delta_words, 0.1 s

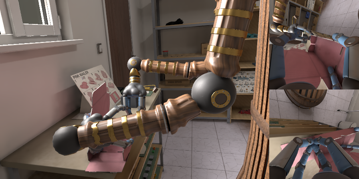R -35 405 984, -9 91 -40, -80 -30 -51, 0, tips 0 -16 179, 13 -4 178, -2 4 172, -18 0 180. L -122 358 774, 31 32 90, 78 46 -43, 170, tips 0 94 179, 94 0 179, 0 -96 178, -98 -2 178. Base. Camera 454, -2 25 97, 100 8 0

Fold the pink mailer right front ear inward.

R left 9 up 1 near 25 tipaway 5 cw 2 tipright 6 open 26t500500500i503504502m501528512r502500500 L right 4 down 9 away 3 tipaway 1 cw 1 tipright 3 close 3t500500500i500500500m502502500r464511484 B500500500
